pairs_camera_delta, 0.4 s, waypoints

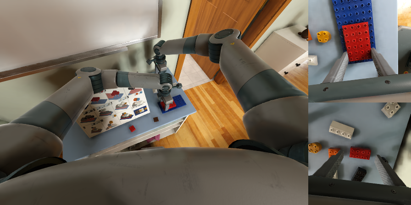R 39 -196 878, 0 48 88, -37 -82 45, 88. L 71 18 777, 6 47 88, 38 81 -45, 62. Base. Head -5 61. Camera 724, 0 -49 -87

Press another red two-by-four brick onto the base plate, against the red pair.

R: position x=+0 y=+0 z=+0 | L: position x=-1 y=+4 z=+8 rotation rx=+0.0 ry=+0.1 rz=-0.1 grip=-10 | base forward=+0 left=+0 turn_left=+0.0
